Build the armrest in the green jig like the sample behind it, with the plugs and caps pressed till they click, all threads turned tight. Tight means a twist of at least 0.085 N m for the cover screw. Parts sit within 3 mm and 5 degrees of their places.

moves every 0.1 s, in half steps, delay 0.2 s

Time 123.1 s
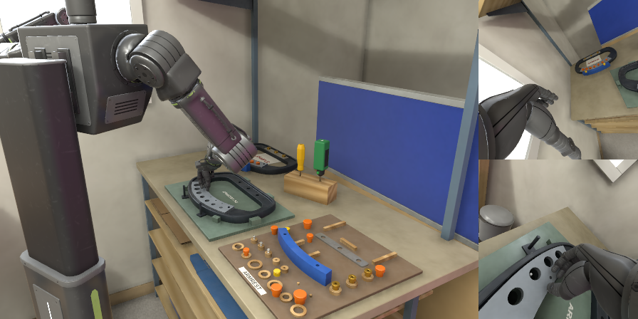C519 R467641571500600500449500586016t512524605i520553605m505551605r492533555l482533550e497578482 L371532606501600501446501416081t513510603i518411604m503410605r489410602l476412586e300520549

R500498498t501501500
R498496496m500503502
R498494496
R496492494t500502499m500503501
Rt500501500
hold
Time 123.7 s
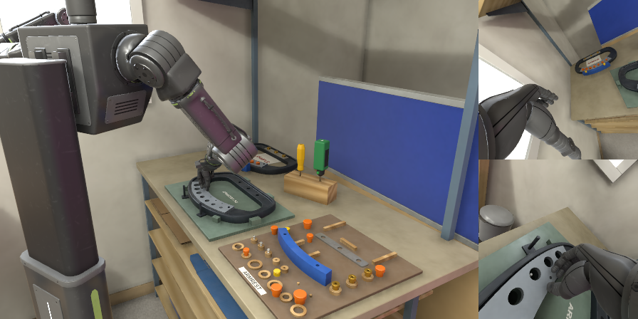C519 R467641571500600500449500586015t513525605i520553605m505553606r492533555l482533550e497578482 L371532606501600501446501416081t513510603i518411604m503410605r489410602l476412586e300520549

Rm500499499
R502498498m500498499
hold
hold
R498482496
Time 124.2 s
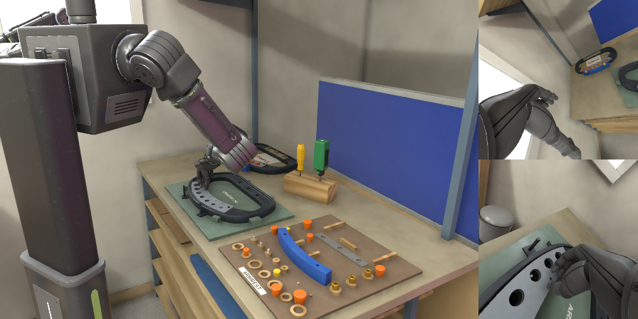C519 R466640571500600500449500586015t513525605i520553605m506553605r492533555l482533550e498578482 L371532606501600501446501416081t513510603i518411604m503410605r489410602l476412586e300520549

R496466494
R486454487
R477450479
R469456473
